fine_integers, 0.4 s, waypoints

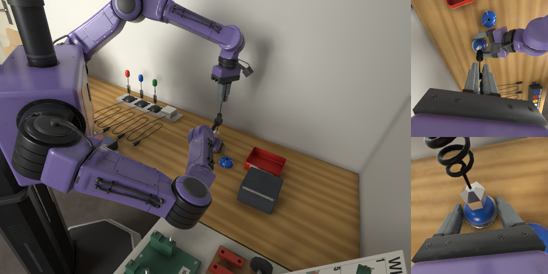R 580 50 19, 55 53 -64, 69 -72 0, 71. L 582 51 240, 0 0 -100, -97 -26 0, 10. Base. Camera 194 -675 627, 35 74 -57, 93 -35 11
58010,5011,1885,-24057,-9725,-11191,7079,58174,5066,24000,-24890,19166,-15,1021,0,0,0

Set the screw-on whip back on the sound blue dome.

58049,5027,1875,-24047,-9724,-11181,6080,58158,5205,23093,-24889,19166,-14,0,37,-1,-2
